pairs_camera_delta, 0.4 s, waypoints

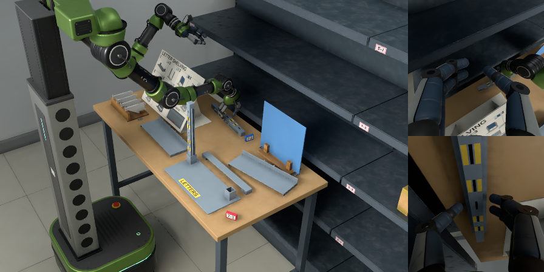R 128 -109 2585, -12 73 67, -89 22 -40, 46, tips 0 -32 145, 12 31 146, -12 31 146. L -8 -479 2479, 85 37 39, 3 70 -72, 26, tips 0 22 146, 12 -21 146, -12 -21 147. Base. Camera 1421, 0 -82 -57

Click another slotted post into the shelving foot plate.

R: position x=-3 y=+16 z=+15 rotation rx=+0.0 ry=+0.1 rz=-0.1 grip=+1 thumb thumb_x=+0 thumb_y=+0 thumb_z=+0 | L: position x=+0 y=+0 z=+0 grip=+1 thumb thumb_x=+0 thumb_y=+0 thumb_z=+1 index index_x=+0 index_y=+0 index_z=+0 middle middle_x=+0 middle_y=+0 middle_z=+0 | base forward=+0 left=+0 turn_left=+0.0
